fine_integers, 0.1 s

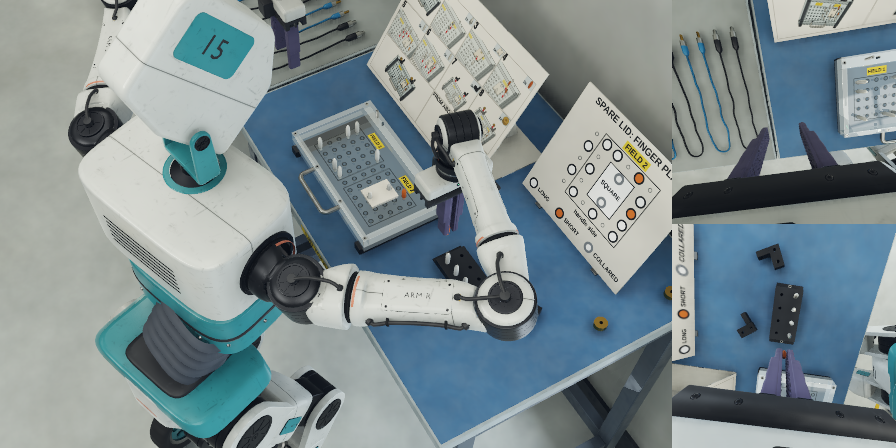R 389 -279 104, 0 0 -100, -93 36 0, 8. L 514 241 128, 0 0 -100, -36 -93 0, 56. Base. Camera -398 -762 1402, 41 40 -82, 66 -75 -4
38861,-27907,10419,17810,-25877,52,754,51397,24143,12820,30874,-5770,-16,5552,0,0,0

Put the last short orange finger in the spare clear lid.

38651,-22812,10402,17833,-25900,-34,0,51398,24135,12839,30870,-5771,-9,5552,-2,-3,3
